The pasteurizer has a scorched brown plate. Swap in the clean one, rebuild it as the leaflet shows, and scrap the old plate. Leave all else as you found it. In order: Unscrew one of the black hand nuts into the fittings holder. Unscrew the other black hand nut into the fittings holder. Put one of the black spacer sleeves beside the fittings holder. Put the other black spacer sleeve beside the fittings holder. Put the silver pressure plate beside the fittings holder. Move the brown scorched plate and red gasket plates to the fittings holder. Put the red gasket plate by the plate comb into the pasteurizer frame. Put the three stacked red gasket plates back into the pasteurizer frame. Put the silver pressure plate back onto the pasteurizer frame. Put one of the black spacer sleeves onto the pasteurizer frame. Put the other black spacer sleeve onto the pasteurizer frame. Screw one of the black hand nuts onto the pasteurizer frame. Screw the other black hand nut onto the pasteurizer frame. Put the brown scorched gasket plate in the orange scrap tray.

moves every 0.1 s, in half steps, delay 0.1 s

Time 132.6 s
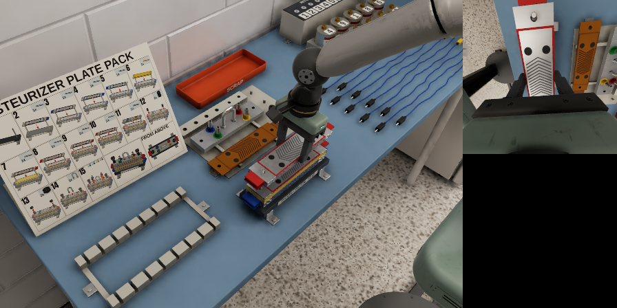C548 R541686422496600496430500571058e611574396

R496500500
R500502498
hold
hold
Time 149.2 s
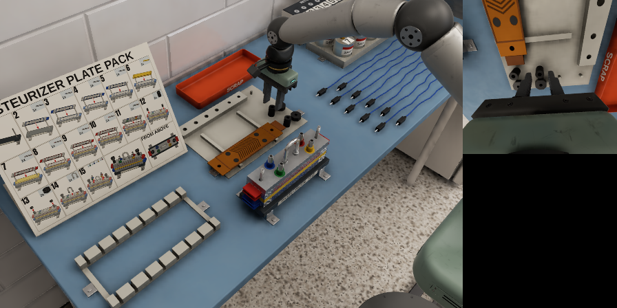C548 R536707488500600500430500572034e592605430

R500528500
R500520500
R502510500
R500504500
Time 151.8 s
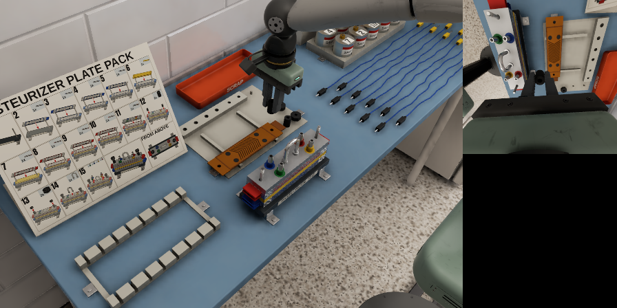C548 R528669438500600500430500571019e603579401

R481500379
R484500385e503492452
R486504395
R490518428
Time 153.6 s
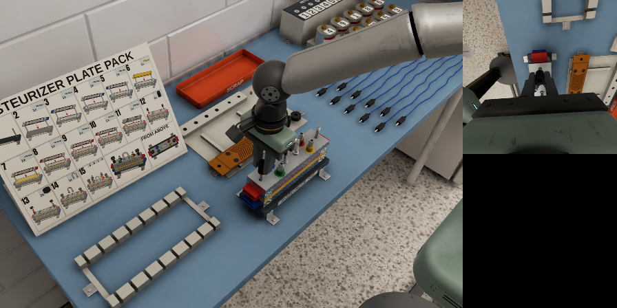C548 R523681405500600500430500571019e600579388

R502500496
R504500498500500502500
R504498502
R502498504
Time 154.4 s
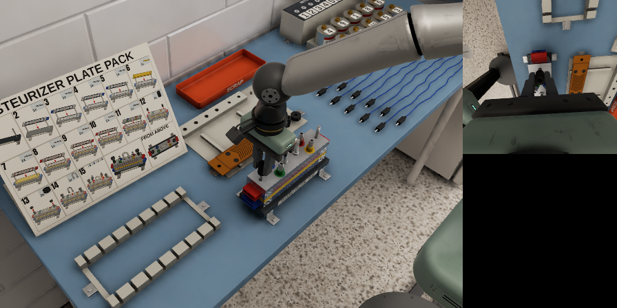C548 R523681405500600500430500571019e600580388

hold
hold
hold
R500514500
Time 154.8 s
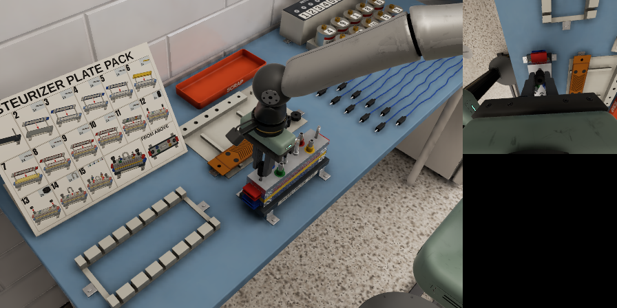C548 R523682405500600500430500571019e600580388

R500526500
R500526500
R500520500
R500512500
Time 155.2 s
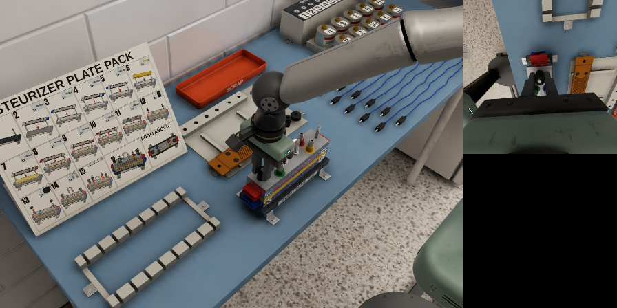C548 R523686405500600500430500571019e599581388

R500504498500500500515
hold
hold
hold
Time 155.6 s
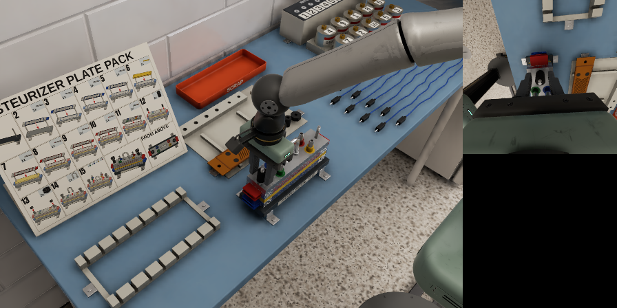C548 R523687405500600500430500571034e598581388

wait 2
R500480502
R502458506
R509438528
R517430555
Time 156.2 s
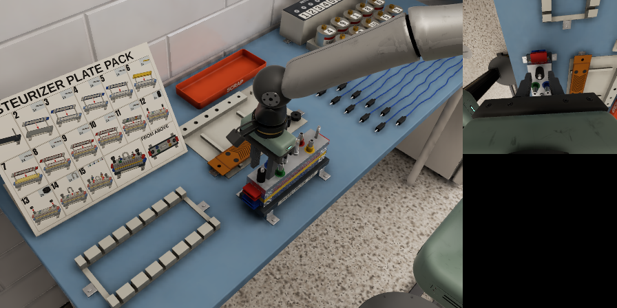C548 R523681406500600500430500571034e600580388

R527452589
R534484612e514496533
R539498622
R539500622
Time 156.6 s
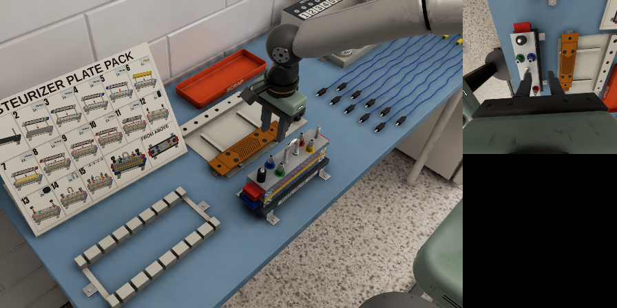C548 R530673427500600500430500571034e606577394

R539500624500502500500
R537504624
R539514620
R536530616
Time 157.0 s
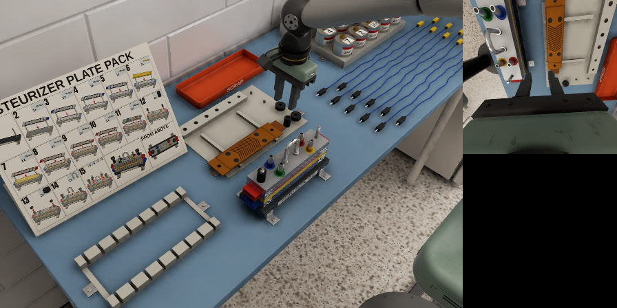C548 R539673454500600500430500572034e607578405

R532558602
R524584583
R517596551e468542540
R509596526
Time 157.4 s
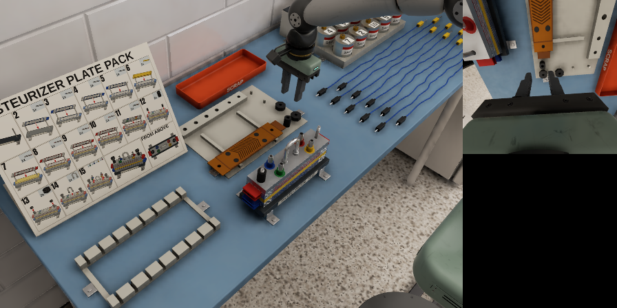C548 R546688475500600500430500572034e603585418

R503576510
R500550504
R500524500
hold
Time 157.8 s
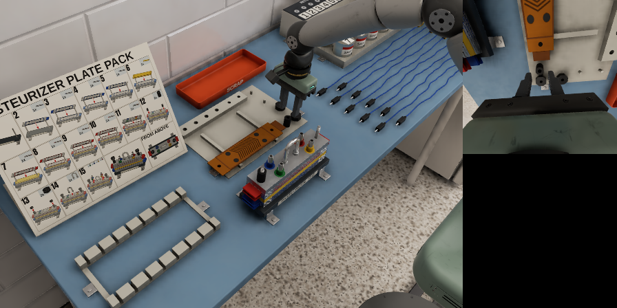C548 R547703477500600500430500572034e598593423

hold
hold
hold
R500514500
R500528500
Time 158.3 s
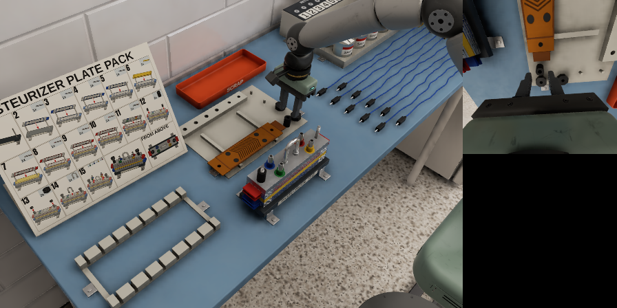C548 R547703477500600500430500572034e598593423

R500534500
R500534498
R500528498
R500520500
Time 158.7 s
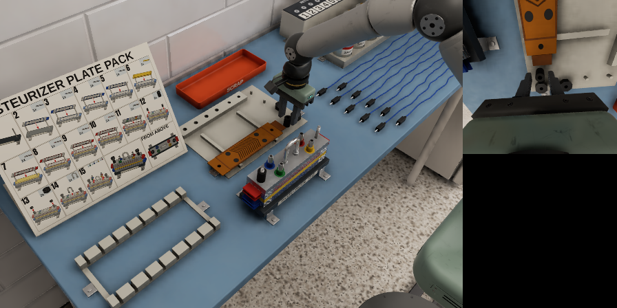C548 R547711477500600500430500572034e596596425

R500510500
hold
hold
R500500500500500500466
hold
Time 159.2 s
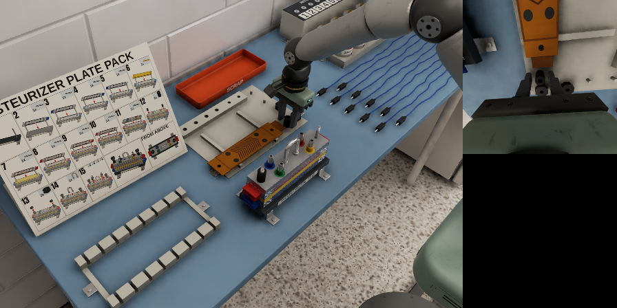C548 R546713477500600500430500572034e595597426

hold
hold
hold
hold
R502480500
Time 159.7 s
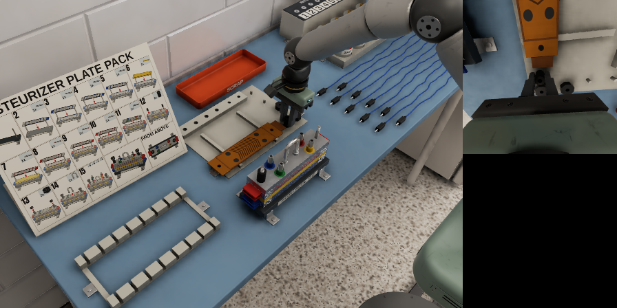C548 R546713477500600500430500572019e595597426

R502456500
R500424500
R498400500e525460473
R500384498
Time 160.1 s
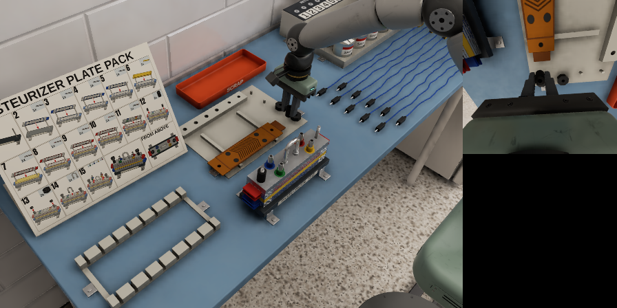C548 R547700477500600500430500572019e598593423

R503380490
R512388465
R521406435
R531442406
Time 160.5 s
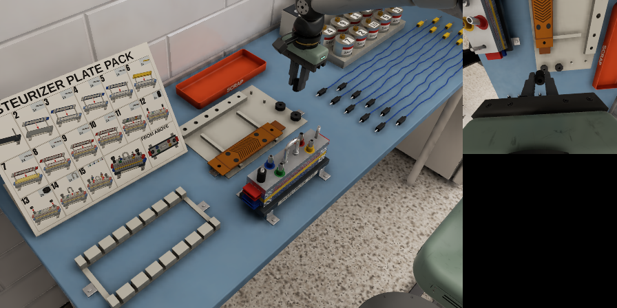C548 R548675472499600501430499572019e607582415

R538476390
R538492386
R536502392
R524520427
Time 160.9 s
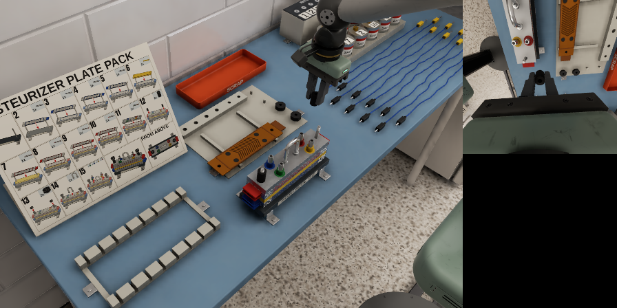C548 R556669447499600501430499572019e620570401

R512534463
R503534488
R502524498
R500514500
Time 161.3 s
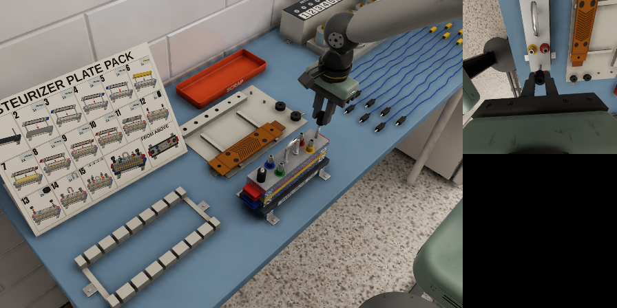C548 R559675439500600500430500572019e623568398

hold
R500500500
hold
hold
R498508502
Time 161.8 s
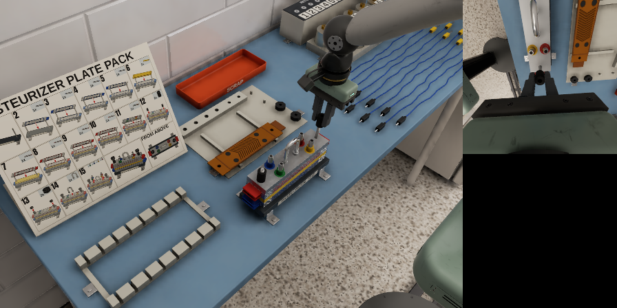C548 R558677440500600500430500572019e622569398

R498516502
R498522502
R500520500
R498512498
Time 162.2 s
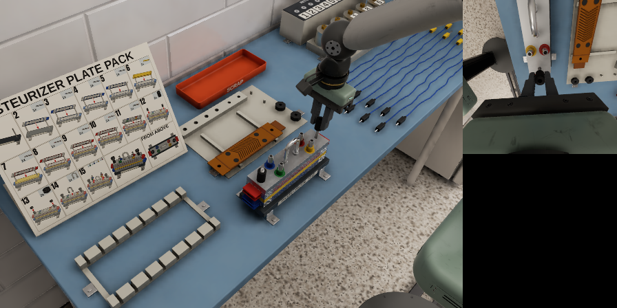C548 R558680440500600500430500572019e621570399

hold
R500502498
R504502498
R504502502
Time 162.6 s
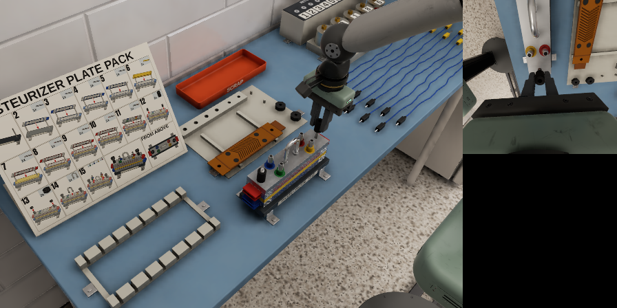C548 R558681440500600500430500572019e620570399

R502502506
R498500504
R496500504
R496502502
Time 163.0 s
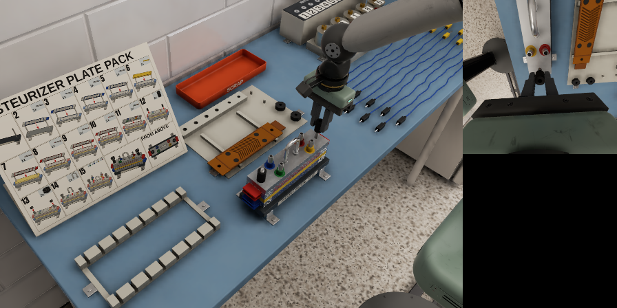C548 R558681440500600500430500572019e620570399

R498504500
hold
R500500500
hold
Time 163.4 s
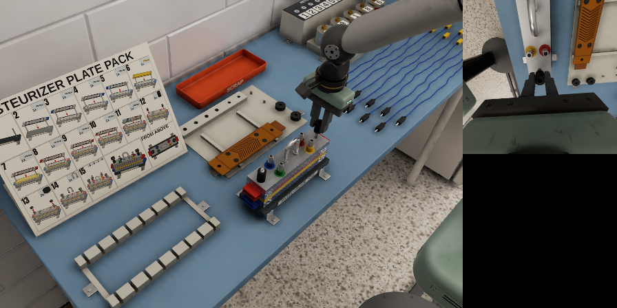C548 R558682440500600500430500572019e620570400

hold
R500514500
R500526500e482508499
R500528500
R500520500
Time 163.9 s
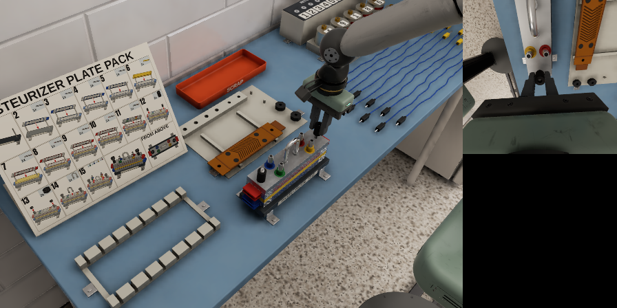C548 R558685440500600500430500572019e618571399

hold
R500502500500500500515
hold
hold
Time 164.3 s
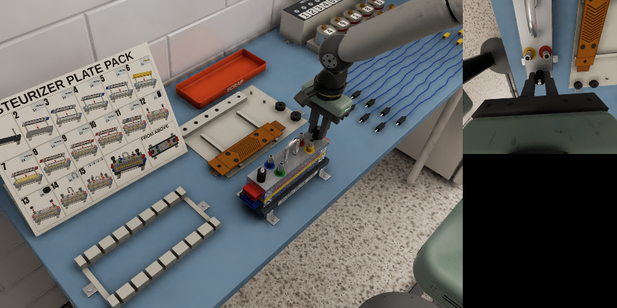C548 R558687440500600500430500572030e616572400

hold
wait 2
R500480500
R498456506500500500510
R496438530
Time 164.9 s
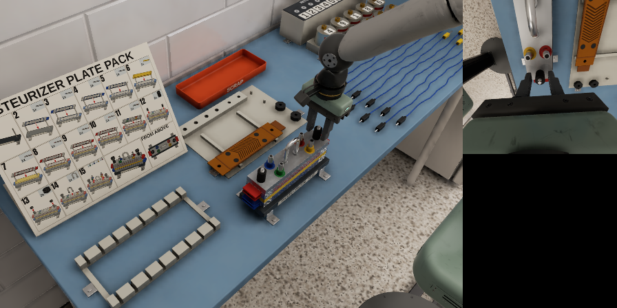C548 R558686440500600500430500572034e617571399

R491432561
R489456595
R484486619500502498500
R483510629
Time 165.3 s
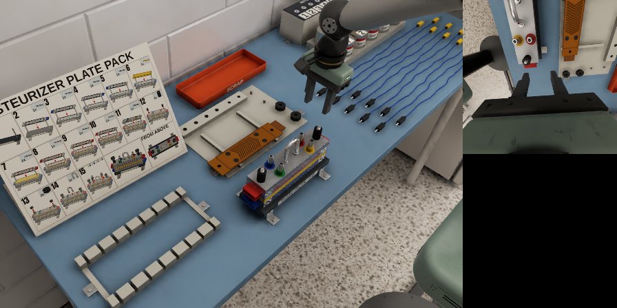C548 R557673453500600500430500572044e619571403

R485528623500502500500
R487564601500502502500
R490598571
R494610538e456554540
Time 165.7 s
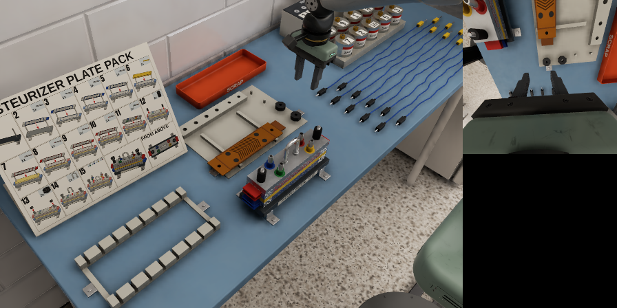C548 R554680479501600500432501573044e608582418

R499606512
R500582500
R500552500
R500524498
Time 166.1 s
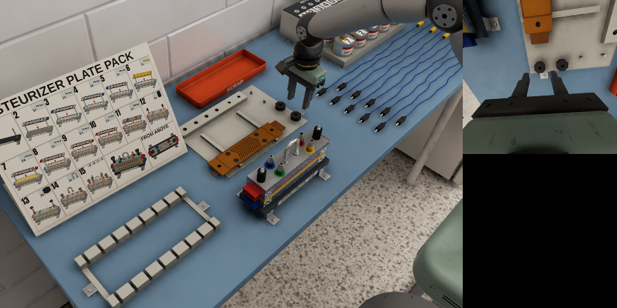C548 R553702484500600500432501573044e600593426

R500508498
hold
hold
hold
R500514500
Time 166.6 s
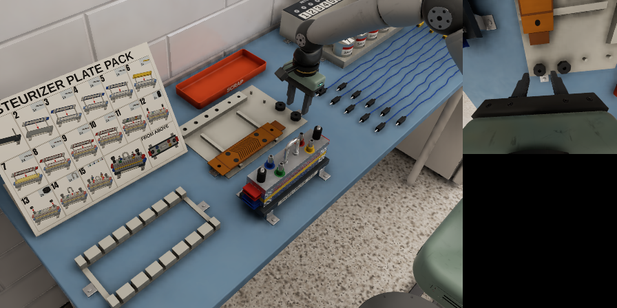C548 R553705484500600500432500573044e600594427

R500528500
R500536500
R500536500
R500530500
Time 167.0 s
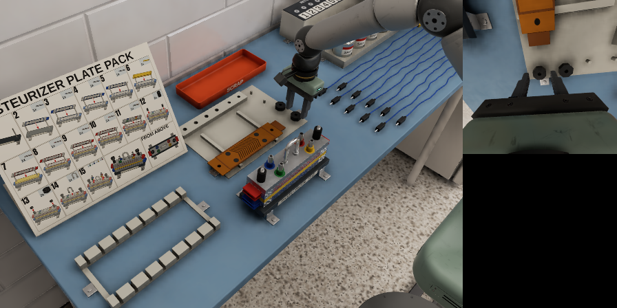C548 R553710484500600500432500573044e598596428

R500520500
hold
hold
R500500500500498500460
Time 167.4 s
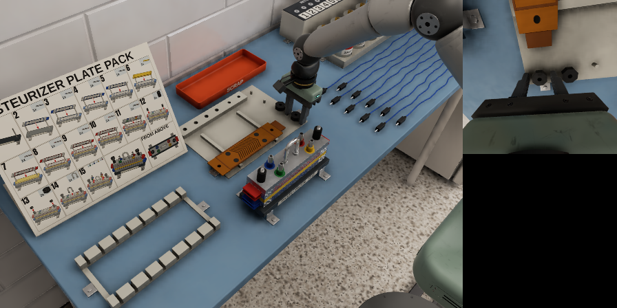C548 R553715484500600500432500573044e597598430

R500500500500498500460
R500500500500500500464
hold
hold
hold
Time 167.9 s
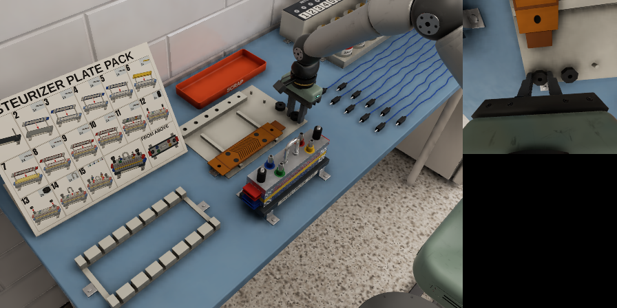C548 R553715484500600500431500573029e597598430

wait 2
R500480500
R500454500
R502422500
R500396500
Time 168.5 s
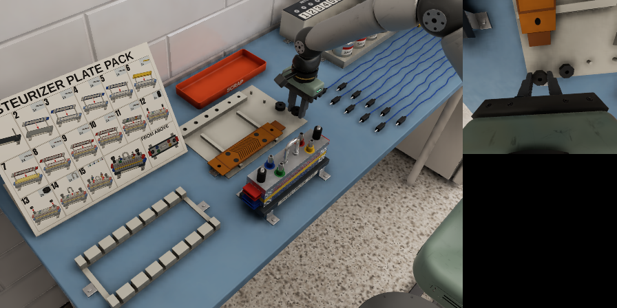C548 R553708484500600500431500573029e599596429

R502378494e532450462
R503374482
R505390450
R512414417
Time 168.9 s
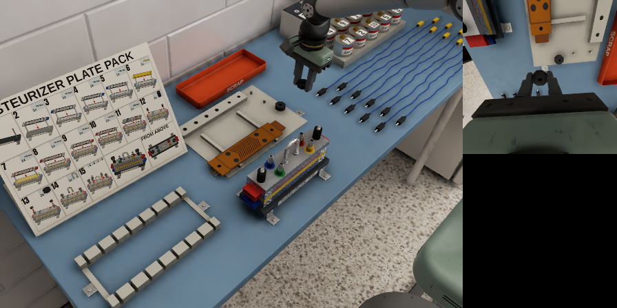C548 R554681481500600500431500573029e606585420

R514448391
R515480377
R515496373
R516502383
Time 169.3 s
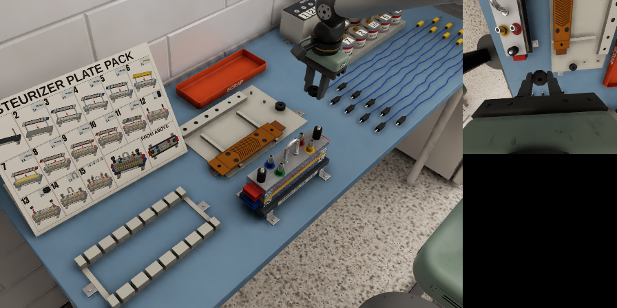C548 R557672456500600500431500573029e617573405

R512516417
R506530456
R501532482
R500526494
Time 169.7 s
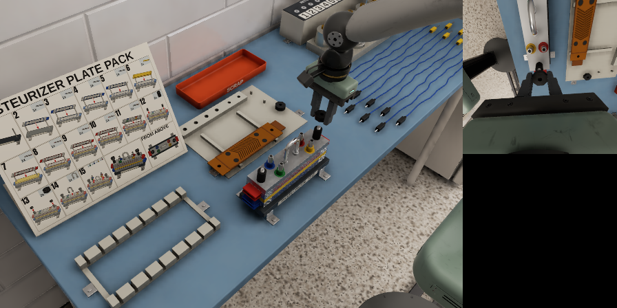C548 R558676440500600500431500573029e623569398

R500514500
hold
hold
R500500500
hold
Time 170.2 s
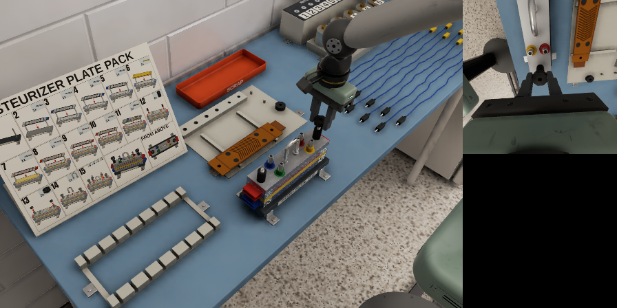C548 R558679440500600500431500573029e621569398

hold
R500504500
R502510502
R502512502
R500510500
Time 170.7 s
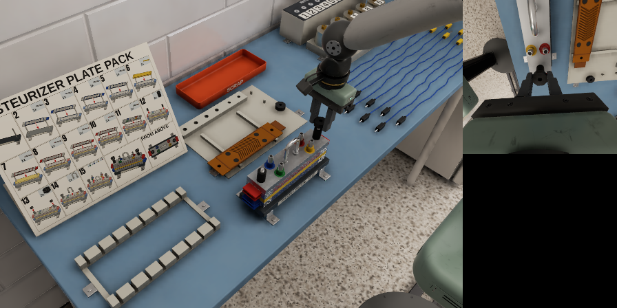C548 R559680440500600500431500573029e621570399

R500508500
hold
hold
R500504500500546498500
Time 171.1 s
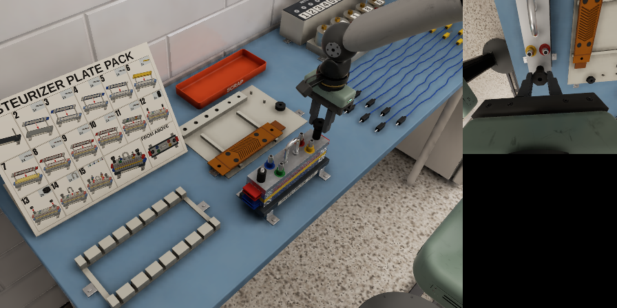C548 R559681440500600500431500573029e620570399

R500504500500592498500e487502483
R500504500500608498500
R500504500500610498500
R500504500500612498500
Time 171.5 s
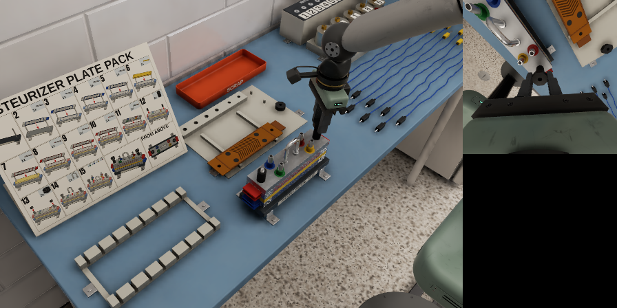C548 R558681440500600500490500599029e619570396

R500504500500612498500
R500504500500610500500
R500504500500610500500e483506477
R500504500498610498500
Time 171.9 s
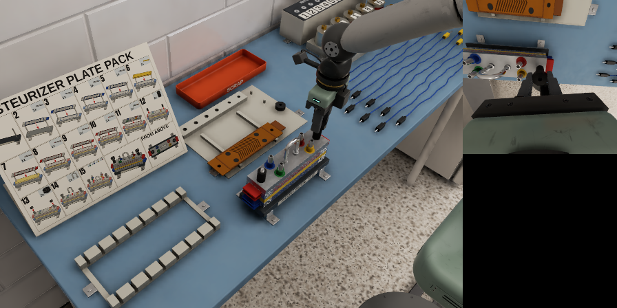C548 R559681440500600500568500574029e617571393

R500504500500610500500
R500504498500610500500
R500504498498610500500
R500504498500610500500
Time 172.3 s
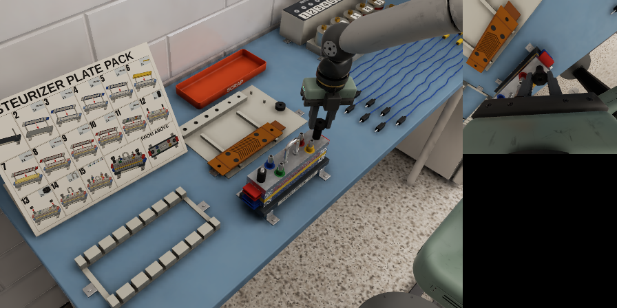C548 R559681440500600500600500499029e613572388

R500504498500610500500e478510471
R500504498498610500500
R500504498500610500500
R500504498500612500500
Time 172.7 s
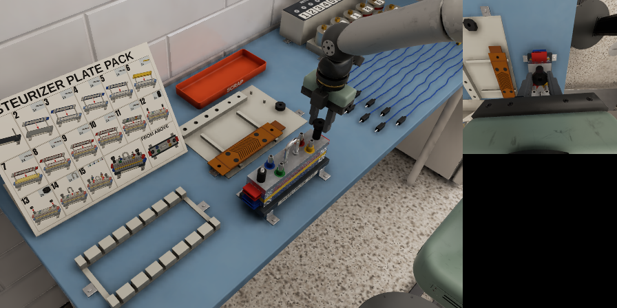C548 R559681440500600500566500425029e609574383

R500504498500612500500e472520463
R500504498500610500500
R500504498500602500500
R500504498500564500500
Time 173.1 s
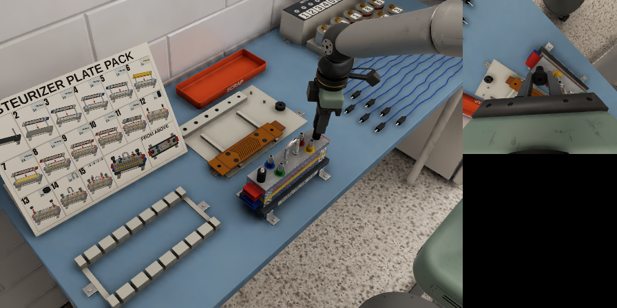C548 R559681440500600500488500401029e604577376

R500504500500522500500
hold
hold
R500504500500500500514
R500504498500492500500
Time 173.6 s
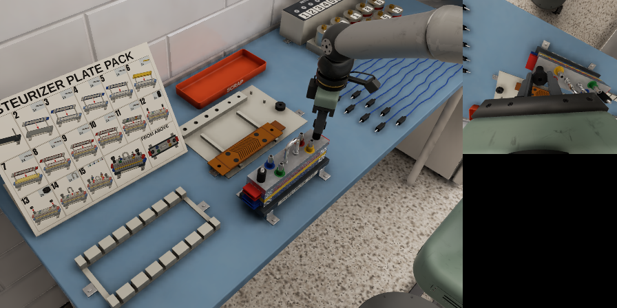C548 R559681440500600500470500405029e602579373

R500504500500450500500
R500498500500406500500
R500496502500390500500
R498498500500386502500
